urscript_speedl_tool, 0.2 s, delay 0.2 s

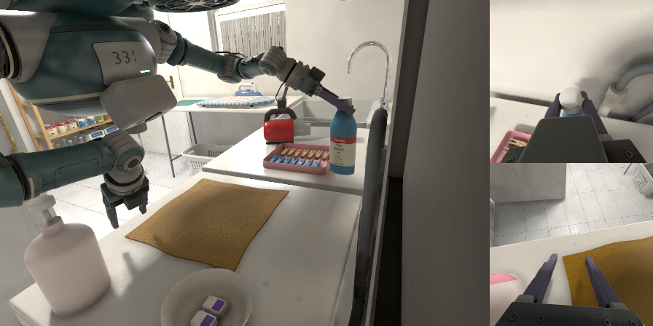R -305 328 523, -35 83 43, 72 -5 69, 56. L 250 162 678, 80 57 -21, -24 -1 -97, 35. Camera 1238, -4 39 92, 100 10 0

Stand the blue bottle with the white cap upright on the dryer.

speedl(in_tool([0.000, 0.000, 0.000, 0.00, 0.00, 0.00]), a=5) # right
rq_move(76) # right
speedl(in_tool([-0.061, -0.101, 0.103, 0.16, 0.01, -0.12]), a=5) # left
rq_move(162) # left
